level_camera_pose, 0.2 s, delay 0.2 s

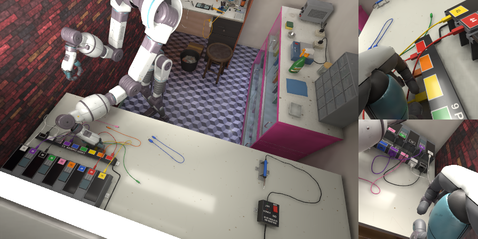R -631 903 831, 0 100 0, -46 0 -89, 2, tips 24 42 133, 27 75 135, 9 54 93. L -471 1087 409, 0 99 -10, -98 2 19, 7, tips 21 -39 133, 27 -77 137, 9 -56 79. Base. Camera 1102, 4 86 50, 100 -5 0
R342726458500600500454500411002t500500500i500500500m500500500 L382772352500599490402502519007t500500500i500500500m500500500 B500500500

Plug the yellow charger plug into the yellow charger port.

Rt500499500i500499499m499500500 L384773356498599489402500519006t502499500i500501499m500500508
